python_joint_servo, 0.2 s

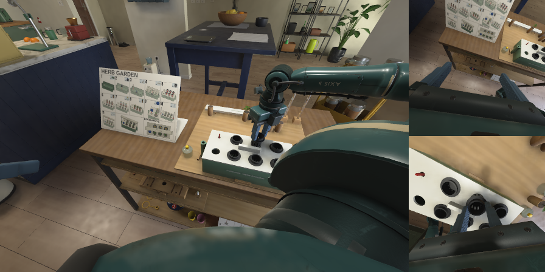R joints 38 101 -47 120 -87 78 32, 315 -445 152, 1 0 -100, -18 -98 0, 36. L joints 119 68 -102 131 -87 52 -158, 429 149 319, 50 -51 -70, -71 -71 1, 110. Torso joints 380. Base. Head -35 44. Camera 97 -47 532, 59 -42 -69, -58 -82 0
right.servo_j([0.666, 1.767, -0.824, 2.090, -1.510, 1.357, 0.559])
right.gripper.move(0.036)
left.servo_j([2.072, 1.189, -1.774, 2.281, -1.524, 0.900, -2.755])
left.gripper.move(0.110)
torso.move(0.380)
base.move(0.000, 0.000, 0.000)
head.move(-0.613, 0.760)

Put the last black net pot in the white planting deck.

right.servo_j([0.633, 1.755, -0.871, 2.086, -1.554, 1.282, 0.572])
right.gripper.move(0.032)
